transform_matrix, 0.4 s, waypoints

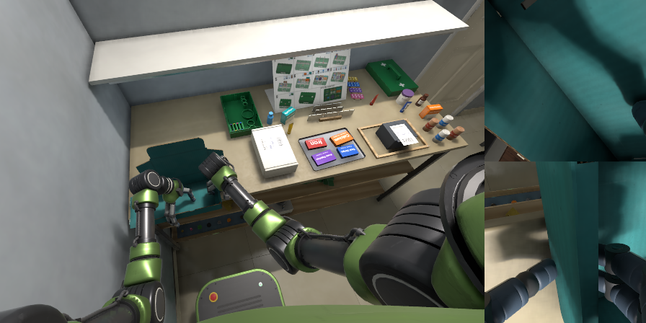R 512 -6 826, 10 31 -94, -1 95 31, 17, tips 0 -14 142, 12 20 146, -12 20 147. L 450 142 833, -37 -13 -92, 76 -61 -22, 108, tips 0 64 145, 12 -62 146, -12 -61 147. Base. Head -13 58. Camera 96 -14 1707, 51 -12 -85, -23 -97 0
right matrix: -0.995 -0.009 0.104 0.512 0.024 0.950 0.312 -0.006 -0.102 0.313 -0.944 0.826; gripper: 0.017; thumb: 0.000 -0.014 0.142; index: 0.012 0.020 0.146; middle: -0.012 0.020 0.147
left matrix: 0.532 0.762 -0.369 0.450 0.783 -0.609 -0.128 0.142 -0.322 -0.221 -0.921 0.833; gripper: 0.108; thumb: 0.000 0.064 0.145; index: 0.012 -0.062 0.146; middle: -0.012 -0.061 0.147
base: 0.000 0.000 0.000
head: -0.230 1.018

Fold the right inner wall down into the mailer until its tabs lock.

right matrix: -0.995 -0.009 0.102 0.512 0.031 0.925 0.379 -0.008 -0.098 0.380 -0.920 0.827; gripper: 0.000; thumb: 0.000 -0.002 0.138; index: 0.012 0.004 0.141; middle: -0.012 0.003 0.141
left matrix: 0.514 0.745 -0.425 0.444 0.795 -0.600 -0.088 0.143 -0.321 -0.293 -0.901 0.820; gripper: 0.107; thumb: 0.000 0.064 0.146; index: 0.012 -0.062 0.147
